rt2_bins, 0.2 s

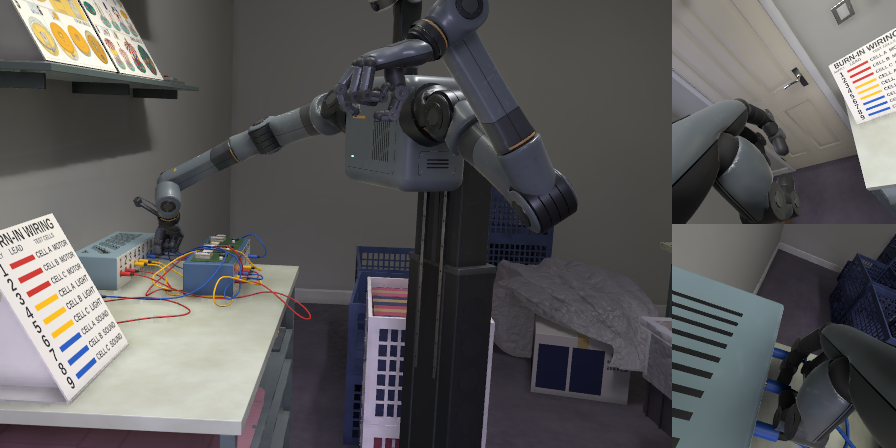R 428 -734 852, 26 -10 -96, -64 -77 -10, 0, tips 16 37 107, 25 56 110, 6 44 65, -13 41 58. L 391 439 1298, 20 -2 -98, -97 11 -20, 10, tips 18 -28 107, 26 -65 109, 6 -44 75, -13 -40 67. Base. Camera 922 1381 1307, -45 -88 -16, -89 45 4

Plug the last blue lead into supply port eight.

0 131 128 128 128 128 128 255 128 128 128 128 128 128 128 129 127 128 128 128 128 128 128 128 128 128 228 128 128 128 128 128 128 128 128 128 128 128 128 128 128 128
